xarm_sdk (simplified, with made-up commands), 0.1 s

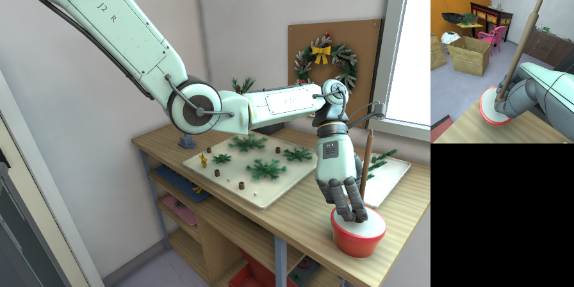R 537 -247 104, 15 -34 -93, -91 -40 0, 19, tips 20 36 148, 31 74 150, 8 74 150, -13 52 67. Camera 73 -480 521, 44 78 -44, 84 -54 -12
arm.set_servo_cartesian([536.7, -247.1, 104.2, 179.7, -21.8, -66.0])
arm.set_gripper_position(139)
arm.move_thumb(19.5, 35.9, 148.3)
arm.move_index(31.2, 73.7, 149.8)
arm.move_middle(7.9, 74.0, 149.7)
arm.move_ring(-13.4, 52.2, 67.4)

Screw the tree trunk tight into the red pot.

arm.set_servo_cartesian([536.6, -246.6, 105.0, 179.9, -21.3, -57.6])
arm.set_gripper_position(148)
arm.move_thumb(19.5, 34.9, 148.3)
arm.move_index(31.1, 74.5, 149.9)
arm.move_middle(7.8, 74.9, 149.7)
arm.move_ring(-13.4, 52.3, 67.4)
